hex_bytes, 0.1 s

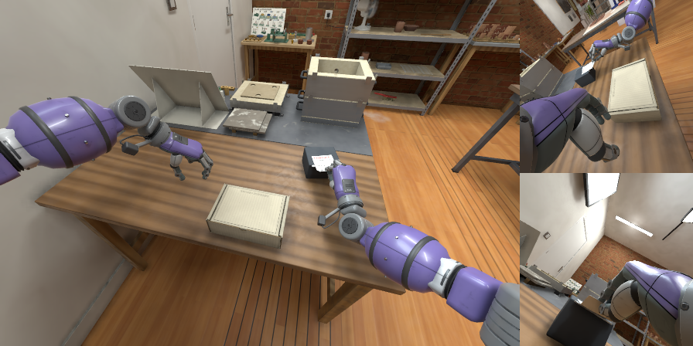R 236 468 481, 1 50 87, 1 -87 50, 0, tips 15 40 123, 24 50 125, 6 52 125, -10 41 60. L -195 419 412, -7 100 -2, -96 -7 -26, 47, tips 15 -16 124, 24 -78 125, 6 -78 125, -10 -40 66. Base. Head 14 45. Camera 1308, 0 71 71, 100 0 0

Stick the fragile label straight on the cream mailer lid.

7FE82E747800800800FFF80080080080080080080080080080080D7EE80080080080080080081A800800800800800800800800800800800800800800800800800
